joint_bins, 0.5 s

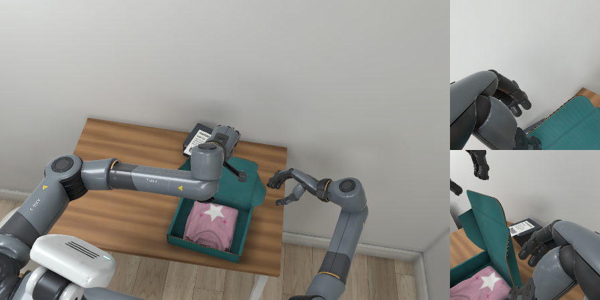R joints 35 55 -16 53 -65 85 149, 595 -311 203, -32 63 -71, 86 51 7, 41, tips 17 18 124, 26 76 125, 6 76 125, -15 76 121. L joints 81 17 -63 92 28 -92 76, 611 -148 322, 28 1 -96, -96 8 -28, 41, tips 17 -18 124, 26 -76 124, 6 -76 124, -15 -76 121. Torso joints 636. Base. Camera -112 -246 1323, 58 9 -81, 25 -97 8

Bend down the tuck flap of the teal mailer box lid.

136 118 124 108 135 132 143 110 128 128 128 128 128 128 128 128 128 128 128 128 128 123 130 117 129 127 134 110 128 128 128 128 128 128 128 128 128 128 128 128 128 128 128 128
